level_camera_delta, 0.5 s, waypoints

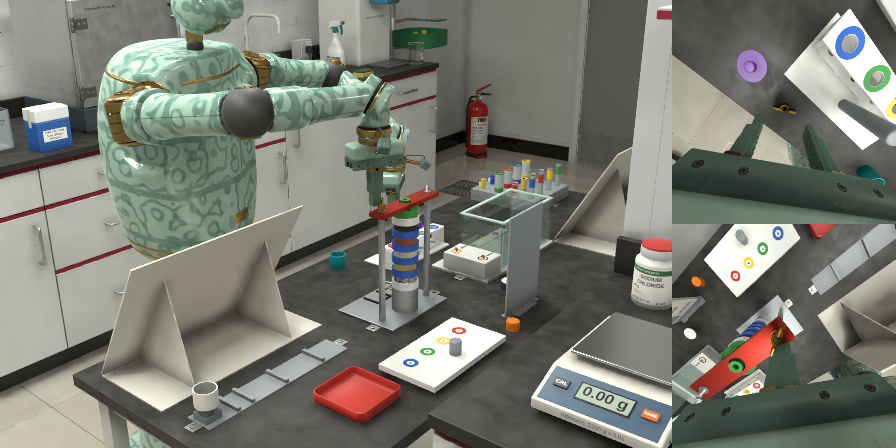R 65 517 1524, 0 100 -1, -92 0 -40, 0. L 137 721 2012, 1 100 0, -22 0 -98, 55. Base. Camera 794, -1 35 94, 100 3 0

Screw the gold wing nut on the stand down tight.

R523500468500500500500 L500500500 B500500501
